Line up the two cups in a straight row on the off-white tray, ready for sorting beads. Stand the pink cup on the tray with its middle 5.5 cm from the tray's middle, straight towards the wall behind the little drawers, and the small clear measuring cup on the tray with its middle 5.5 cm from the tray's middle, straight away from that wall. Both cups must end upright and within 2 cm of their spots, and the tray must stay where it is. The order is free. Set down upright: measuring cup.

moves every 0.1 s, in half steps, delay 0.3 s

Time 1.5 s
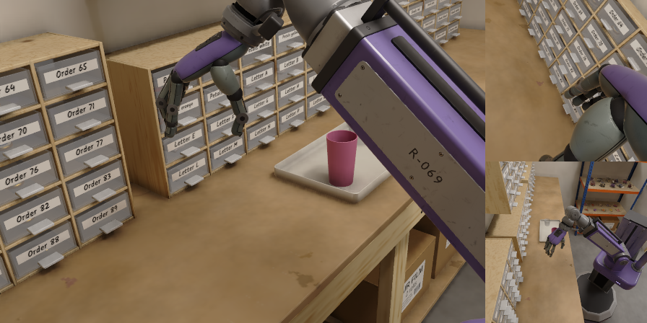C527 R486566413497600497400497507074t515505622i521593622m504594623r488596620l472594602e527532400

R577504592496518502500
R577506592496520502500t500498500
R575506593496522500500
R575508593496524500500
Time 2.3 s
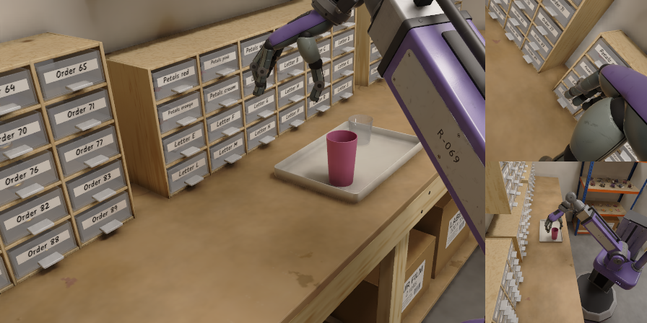C527 R517568448492599492406495533079t515501622i521595622m504594623r488596620l472594602e553534426

R573520593495530503500
R571520594495532503500
R571524594493532504500
R570528592493532504500
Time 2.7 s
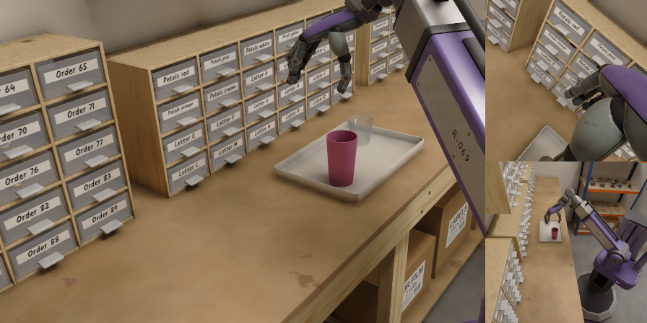C527 R532571467487599489413494550079t515501622i521595622m504594623r488596620l472594602e566536439

R570532592493534504500
R566536589493536504500
R566540589494538506500
R563546587494540506500
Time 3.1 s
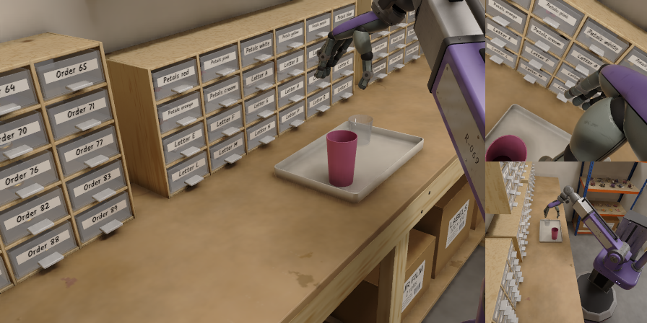C527 R546576485481597487427495568079t515501622i521595622m504594623r488596620l472594602e578540451

R561554583493540504500
R556560579491540505500
R544558565493536504500
R533552548495530503500
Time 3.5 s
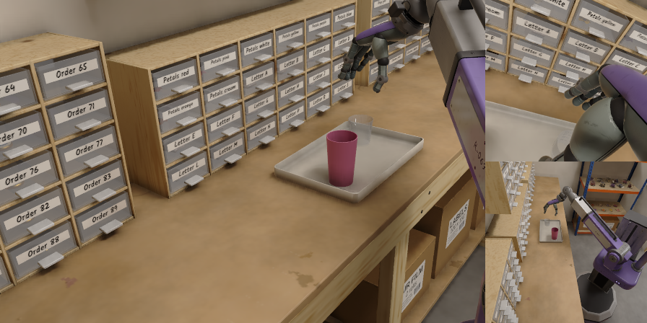C527 R560584503473596487447496585079t515501622i521595622m504594623r488596620l472594602e588546463

R518536529498520501500
R507516512
hold
R499498498
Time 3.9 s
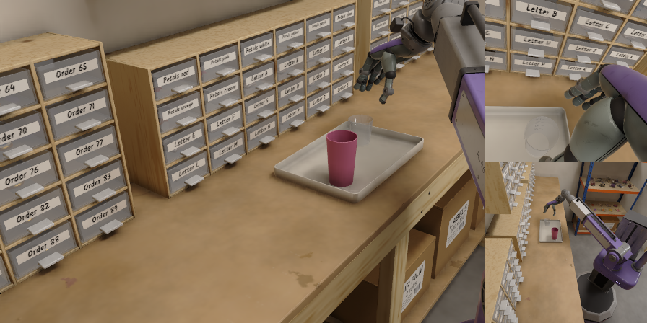C527 R568595515468594489467500594079t515501622i521595622m504594623r488596620l472594602e594555471

R499498498500500500500
R496502497t500502500i500498501m500498500r500499500l500498501
R489520497t500501500i500499500m500499500r500496500l501497501
R481540494t500506500i500497501m500498500
R476556490t500501500i500499500r500500499l500499500
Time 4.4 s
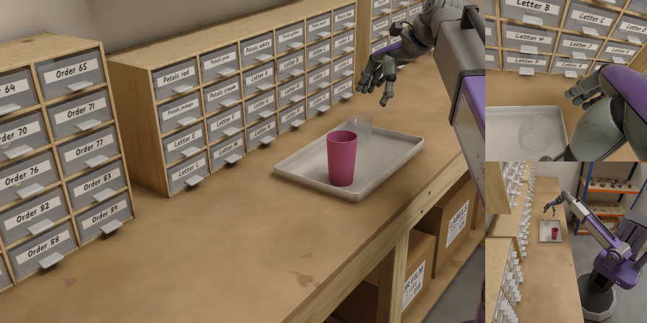C527 R569596516467594490469500595079t515501622i521595622m504594623r488596620l472594602e594557472

R476562490t500501500r500499500
R479552491t500505500i500497501m500498500
R483540493t500501500i500498500l500504499
R488526495t500502500i500498500l500501500
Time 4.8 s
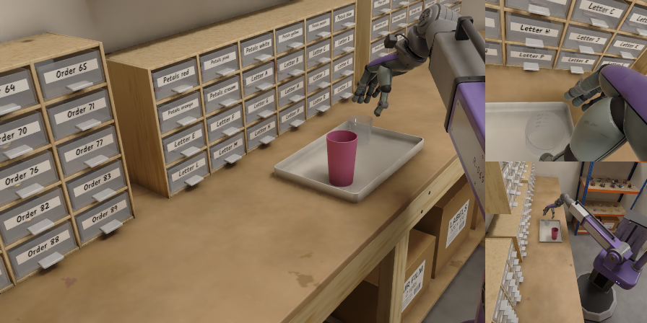C527 R566604515467594489469500595073t515504622i521592622m504593623r488592620l472591603e592564471

R494518497t500498500i500501500l501497501
R496508497i500501500l500497501
hold
Ri500497501r500501500l500503499
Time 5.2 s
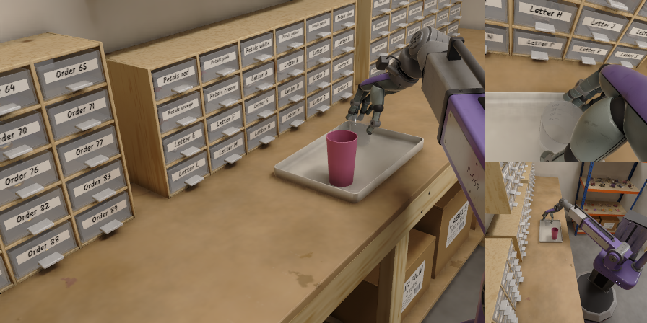C527 R562613514467594489469500595069t515506622i521590623m504591623r488592620l472594602e589571469

Rt500503500i500494501m500496500r500497500l500501500
Rt500507500i500491501m500493500r500493500l500498501
Rt500510500i500489500m500490500r500490500l500494502
Rt500510500m500489500r500489500l500491503
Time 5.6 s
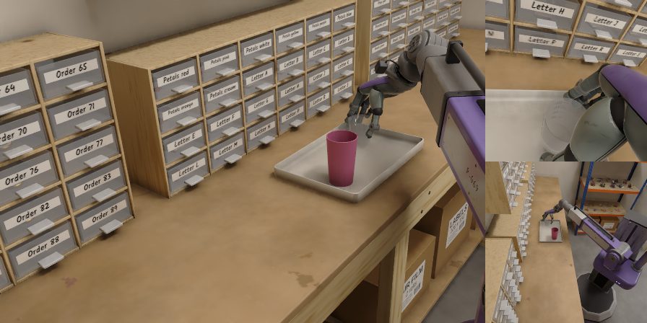C527 R562614514467594489469500595070t515505622i521589623m504591623r488592620l472592603e589572469

Ri500493500m500495500r500490500l501490503
Rt500503500i500499500m500495500r500496500l501492502
Rt500495500i500498500m500499500r500495500l500492502
Rt500500499i500496499m500498499r500496500l500494501
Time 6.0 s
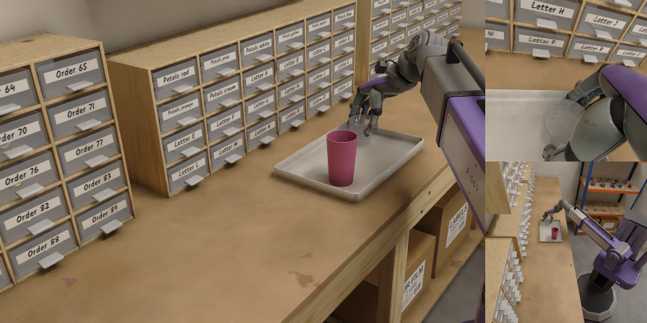C527 R562614514467594490469500595049t515514622i521578623m504579623r488580620l472585605e589572469

R499490498t500502499
R499476498t500507499i500494500m500496500r500497500l500497500
R499464498r500496500l500496500
R499460498i500493500m500496500r500495500l500496500
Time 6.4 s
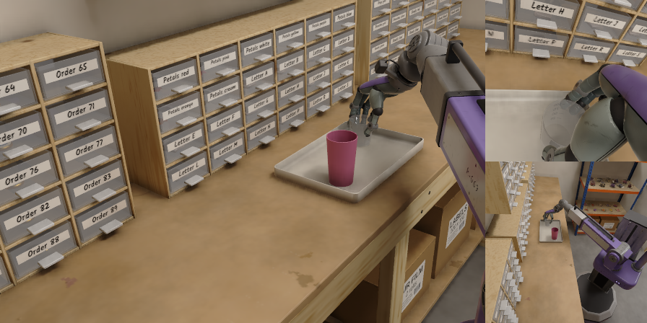C527 R562614514467594489469500595049t515513622i521576623m504577623r488574620l472576607e589572469

R499472498t501507499i500493499r500496500l500496500
R499486498
hold
hold
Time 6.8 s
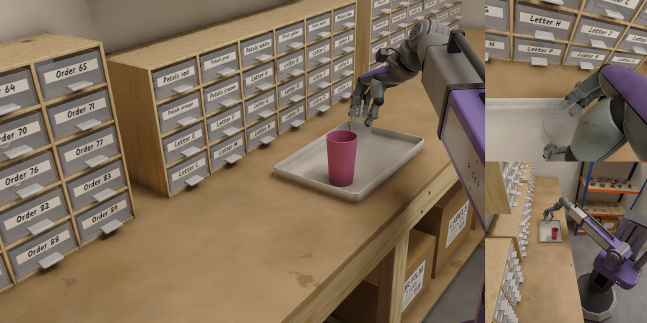C527 R562607514467594490469500595045t515514622i521574623m504574623r488569620l472571608e589567469

hold
hold
R498496496
hold
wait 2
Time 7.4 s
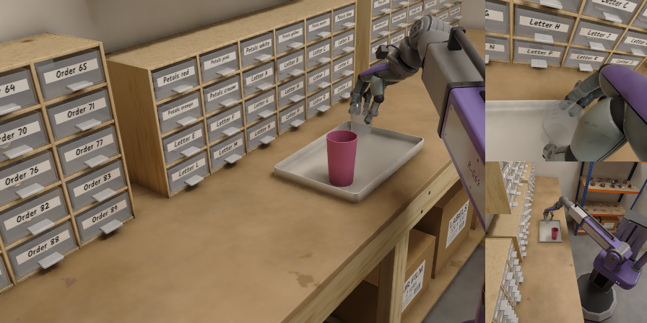C527 R562607514467594490469500595045t515514622i521573623m504574623r488568620l472569608e589566469

R497498474497494499500
R498498446497490499500
R501496418495488498500
R502496399494484497500
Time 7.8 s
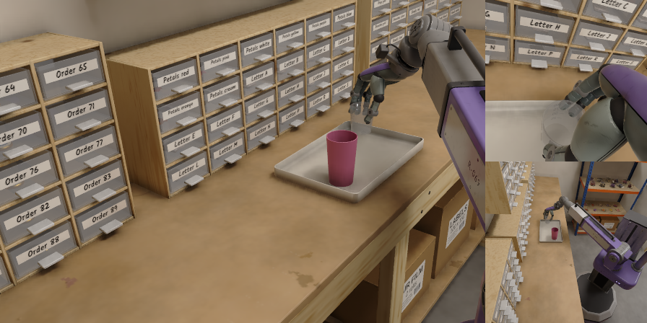C527 R562606513467594489469500595045t515514622i521573623m504574623r488568620l472569608e589566469

R501502393492482498500
R501514400493482499500
R499528430493486499500
R499536464495492498500
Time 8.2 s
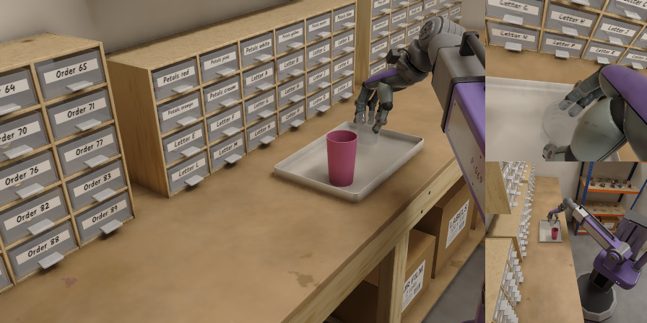C527 R562606496470594483460504592045t515514622i522573623m504574623r488568620l472569608e589565458

R498534488497496499500
R498524496t500505499i499496500
R499512498t500502500i500499500m500499500
Rt500499500i500501500m500501500
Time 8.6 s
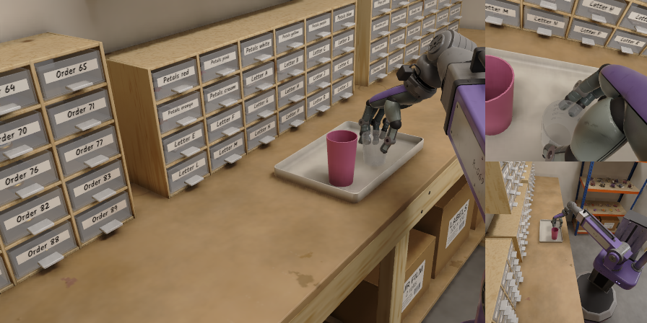C527 R562612484472593478453507588045t515514622i522573623m504574623r488568620l472569608e590569448

Rr500501500l500501500
Rt500499500i500501500m500501500r500502500l500502500
Rt500499500i500501500m500501500
Rt500497500i500503500m500503500r500504500l500504500
Rt500494499i500508500m500509500r500508500l501506500
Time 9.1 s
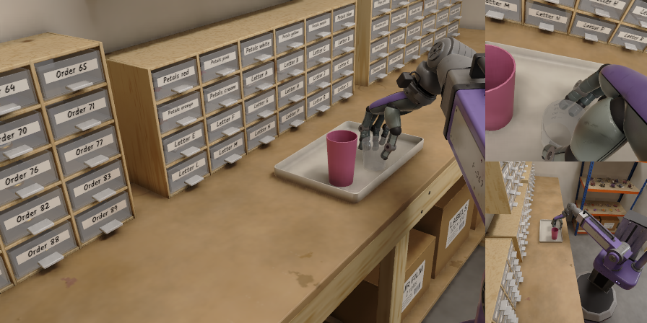C527 R562615484472593477453507588048t515513622i521575623m504575623r488569620l472570608e590572448

Ri500510500m500510500r500511500l501510499
Rt500497500m500508500r500512500l500512498
Rt500501500r500511500l499511497
hold
Ri499501500
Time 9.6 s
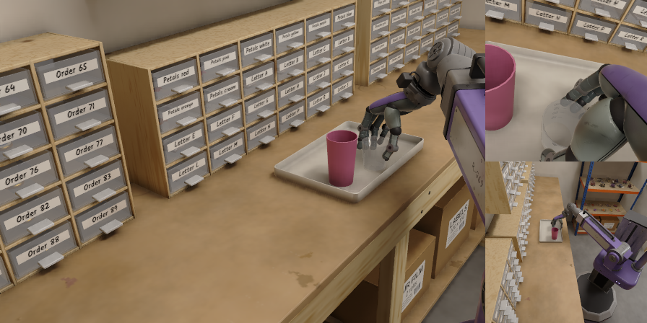C527 R562615484472593477453507588060t516507622i522582623m504583623r488577620l473577607e590572448

hold
hold
R505478504t500496500i500504500m500504500r500503500l500503499
R508454507500498500500t500493500i500507499m500507500r500507500l500506498
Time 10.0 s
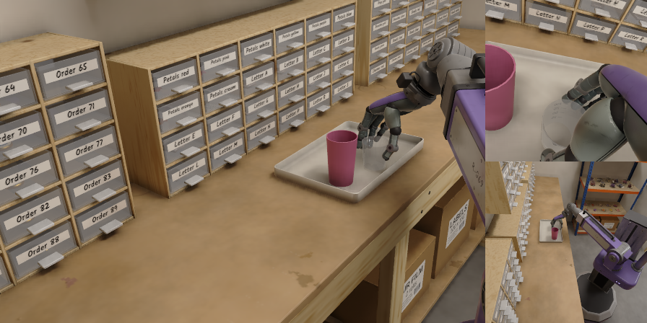C527 R562615484472593477453507588063t515508622i521586623m504587623r488587620l472588605e590572448

R498428501498494505500t500490500i500509498m500510500r500509500l500508497
R480416488499488512500
R458418473500484516500
R442428461498482517500
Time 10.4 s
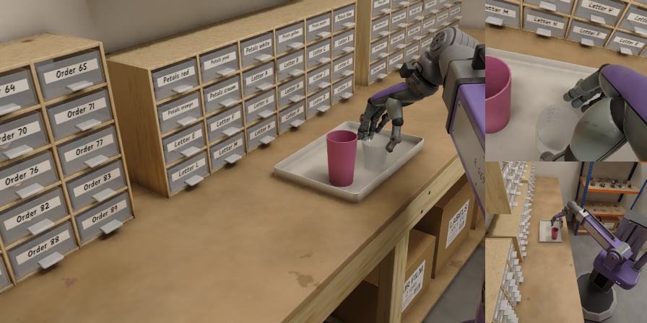C527 R564609485472593477452507587073t515504622i521592622m504591623r488592620l472592603e591568449

R442446461497484515500
R453462468498486513500
R472480481
R489492492
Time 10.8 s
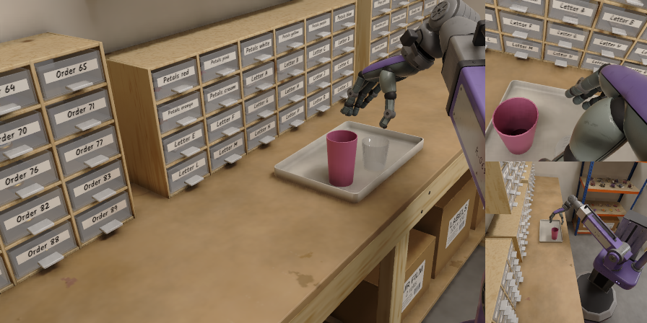C527 R555593479466590473442502582084t515498622i521596621m504597623r488597620l472596601e590558448

hold
hold
hold
R491518491t500504500i500497501m500497500r500498500l500497501
R483538484i500498500m500499500r500497500
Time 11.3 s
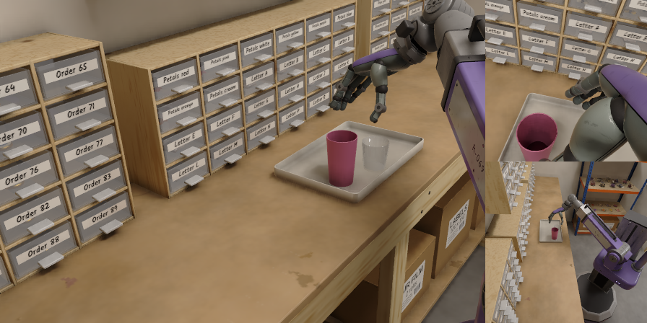C527 R550589476463588471438500579084t515498622i521596621m504597623r488597620l472596601e587555447

R477554478t500508501i500496501m500498500
R475558479t499501500i500499500m500498500r500500499l500501500
R479552482t500503500i500498500r500499500l501500500
R483538486t500498500i501500500m500499500r500500499l500504498
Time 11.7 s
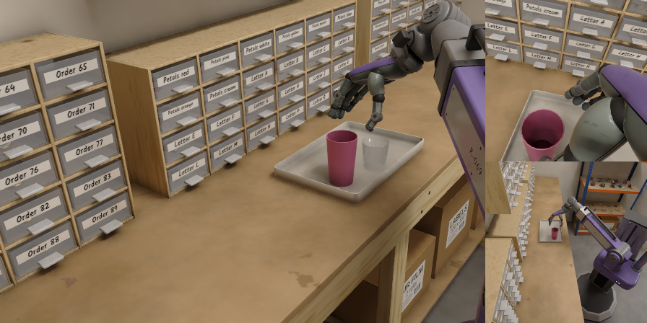C527 R548594474463588471439500579079t516501622i521594622m504596623r488595620l472593602e585558446

R487526489m500499500r500499500l500499500
R489518492t500498500l500498501
hold
Rl501498501
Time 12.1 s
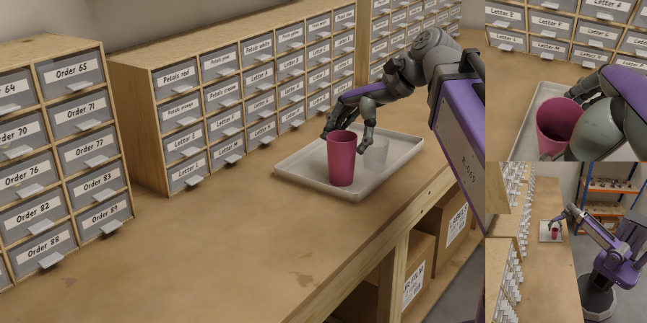C527 R544604471463588471438500579075t515503622i521593622m504594623r488594619l472595601e582567442

R499500498l500501500
Rt500503500i499491501m500497500r500496500
Rt500506500i499487501m500493500r500493500l500498501
Rt500510500i500491501m500490500r500490500l500494502
Rt500510500i500495500m500489500r500489500l500491503
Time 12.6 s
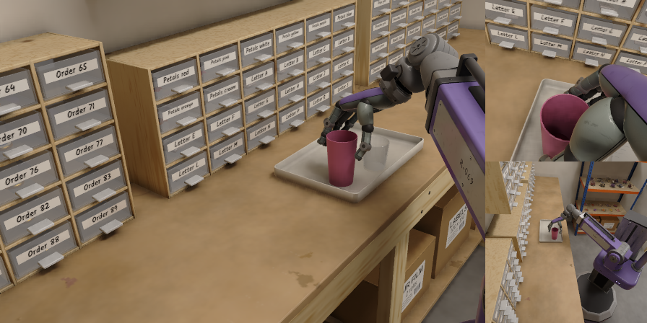C527 R543606470463588471439500579076t515502622i522593622m504593623r488594619l472593603e581569441

Rt500508500i500496500m500494500r500495500l500491503
Rt500506500i500497500m500495500r500495500l500493502
Rt500496500i500501500m500499500r500496500l500494502
Rt500501499i500498500m500498499
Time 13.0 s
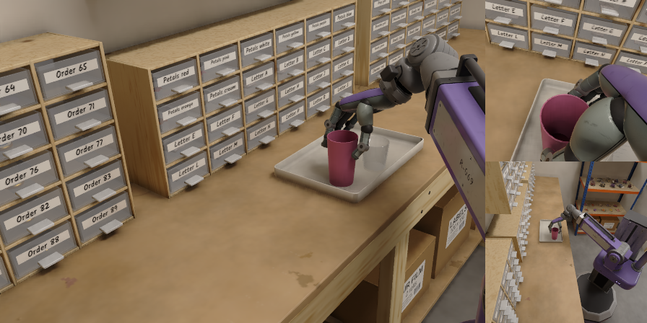C527 R543606470463588471439500579057t515511622i521582623m504584623r488584619l472588605e581569441

R499490498t500502499
R499478498t500507499i500495500m500496500
R500466500i500495500m500495500r500495500l501496501
R500462500i500494500m500494500l501495501
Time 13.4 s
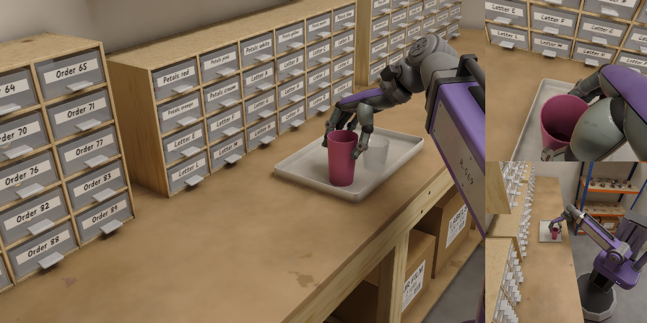C527 R543606470463588471439500579055t516511622i521581623m504580623r488578619l472580607e581569441

R499470498t500506499
R499486498r500498500
hold
hold
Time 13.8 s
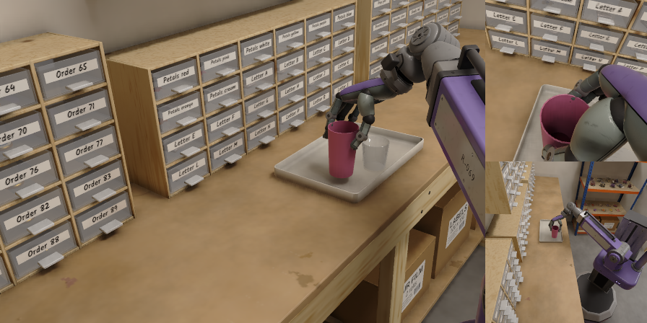C527 R543600470463588471439500579051t516513622i521578623m504579623r488574619l473576607e581565441

hold
R498498508500508500500
R498498517500518500500
R499498528500526500500
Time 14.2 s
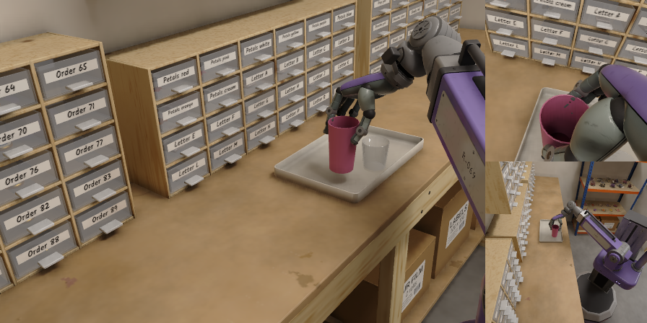C527 R543598470463588471439500579050t516513622i521578623m504579623r488572619l473574608e581563441

R498498535500534500500
R499496539500538500500
R499496539500538500500
R499498539499538498500
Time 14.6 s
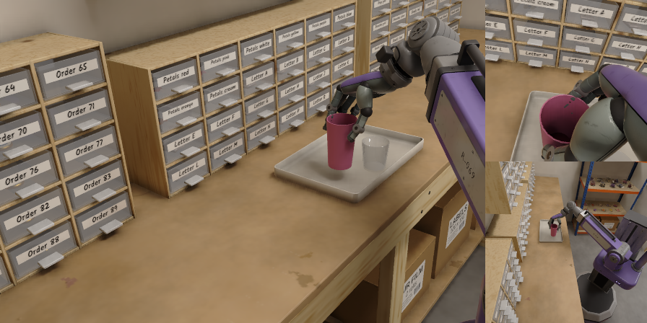C527 R543598475459588476450501586050t516513622i521578623m504579623r488572619l473574608e581563441

R498498538497538499500
R498498538498538501500t498506499
R496498539500540500500
R496500539499540498500
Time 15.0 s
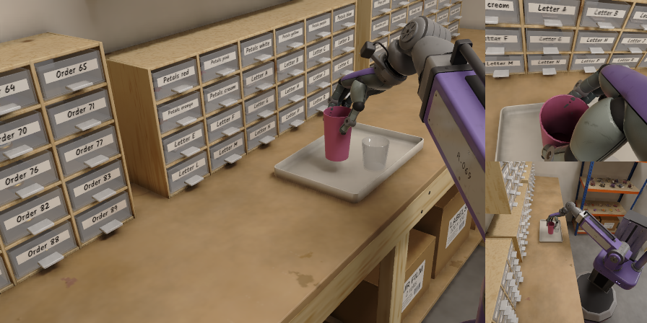C527 R543598484454588486474502597050t516513622i521578623m504579623r488572619l473574608e578563440

R496500539499538498500
R498504538499538498500
R498508538499538498500t500505499i500497500
R497514533500538500500t500504499i500498500m500496499
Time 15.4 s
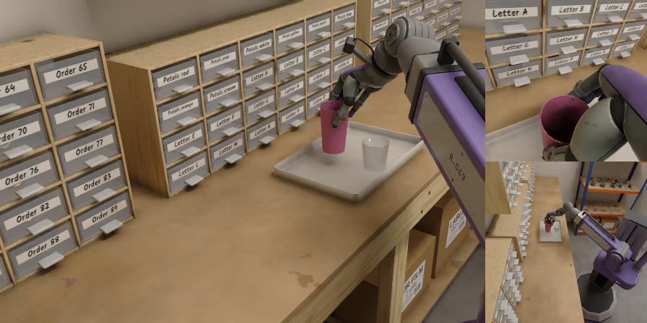C527 R543598492452588497501504600050t515513623i521577623m504579623r488572620l473574608e572562441

R496520527500536500500
R497524515500526500500
R498526508499516498500t499503499
R498524501
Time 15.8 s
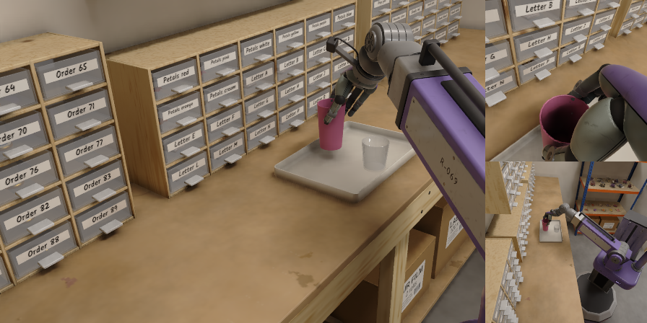C527 R543600500453588509527505596050t515513623i521578623m504579623r488572620l473574608e566563444

R497520499i500498500m500497500
R499512498t500501500i500499500m500499500
Rt500499500i500501500m500501500
Rr500501500l500501500
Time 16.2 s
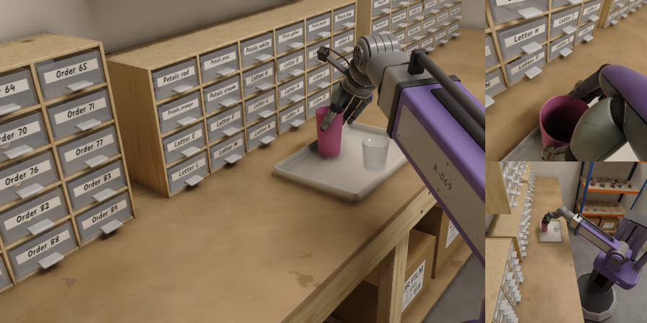C527 R542605502455588513537505593051t515513623i521578623m504579623r488572620l473574608e562567444

Rt500499500i500501500m500501500r500502500l500502500
Rt500499500i500502500m500501500
Rt500497500i500503500m500503500r500504500l500504499
Rt500494500i500507500m500506500r500509500l500508498
Rt499493499i500510499m500509500r500514500l500513497
Rt499497499m500506500r500512500
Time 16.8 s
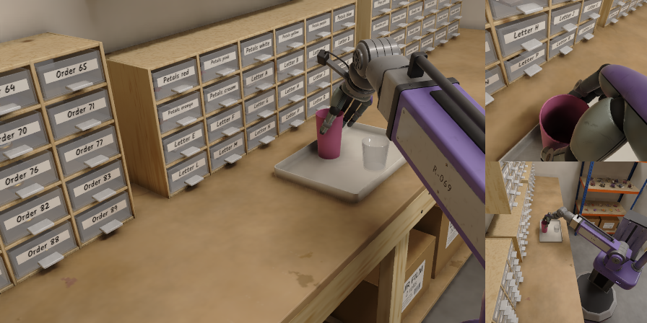C527 R542606502455588513537505593054t516511623i521579623m504580623r488574620l473575608e562568444

Ri500504500l499507498
Rt500502500m500501500r500503500
hold
Ri500499500
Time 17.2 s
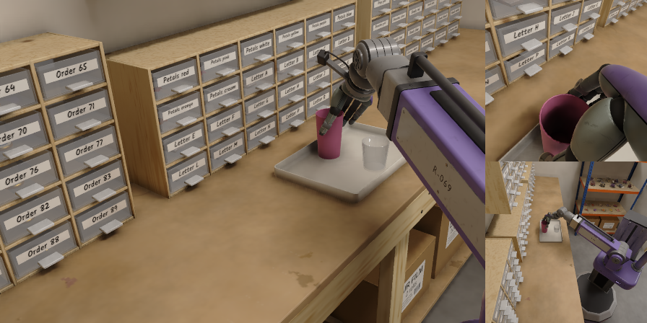C527 R542606502455588513537505593070t515504622i521589623m504588623r488587620l473587605e562568444

hold
hold
hold
R512476496t500499500i500501500m500501500r500501500l500501499
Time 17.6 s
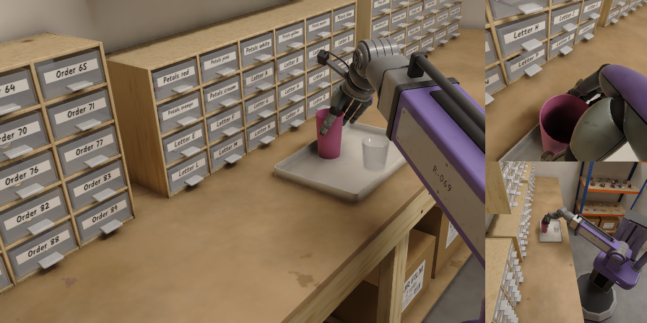C527 R542606502455588513537505593068t515506622i521589623m504589623r488589620l472590604e562568444

R525452491t500495500i500505499m500505500r500505500l500504498
R538426482t500492500i500508499m500508500r500508500l500506497
R545410474t500489500i500509498m500510500r500509500l500507497
R548402467t500489500i500510497m500511500r500511500l500507496
R548406463t500491500m500508500r500505501l500506497
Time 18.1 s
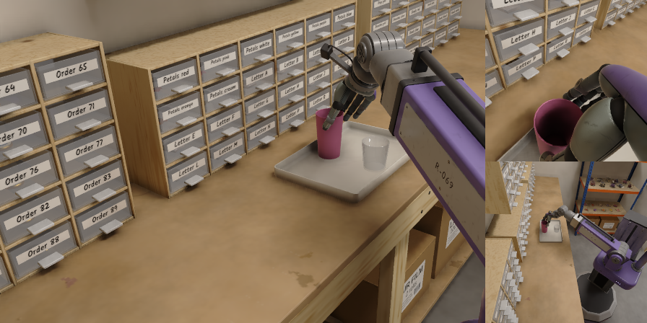C527 R545602501455588513537505593071t515505622i521590622m504591623r488591620l472591604e564565444

R540420465500500500500t500495500
R530442472r500502499
R517468484r500503499
R505488493
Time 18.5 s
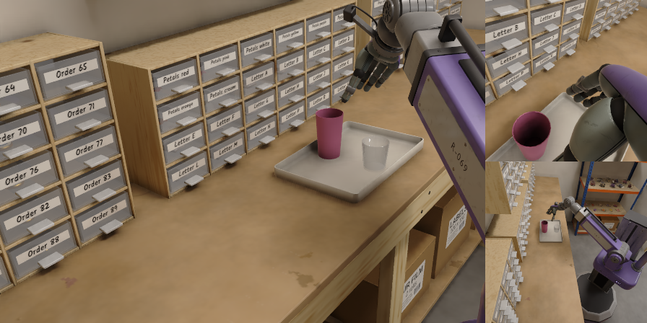C527 R554583495455588514537505593093t515492622i521602620m504603623r488603620l472600599e572550438

hold
hold
hold
hold
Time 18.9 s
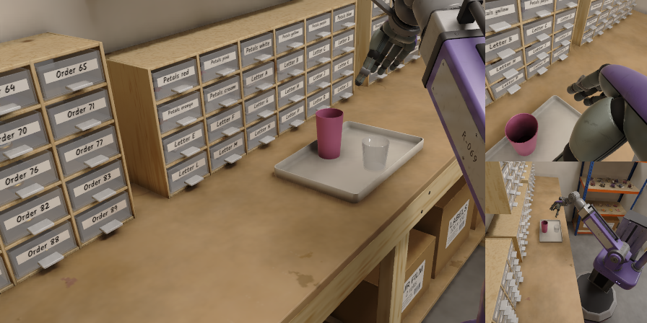C527 R559575491455588514537505593093t515490622i521603619m504604623r488605620l472601599e575544435

hold
hold
hold
hold
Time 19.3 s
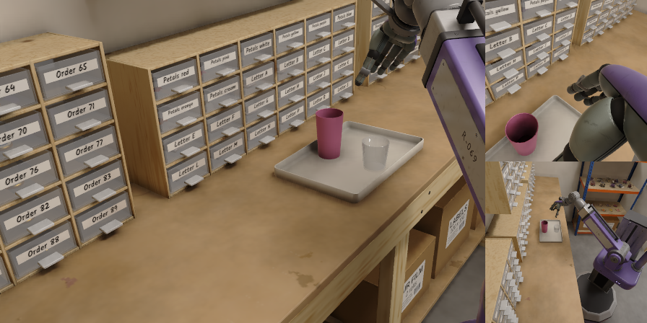C527 R558576491455588514537505593093t515490622i521603619m504604623r488606620l472601599e575544435

hold
hold
hold
hold
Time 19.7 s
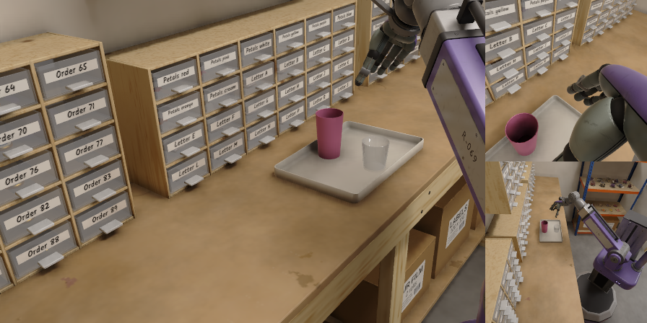C527 R558576491455588514537505593093t515490622i521603619m504604623r488606620l472601599e575544436

done
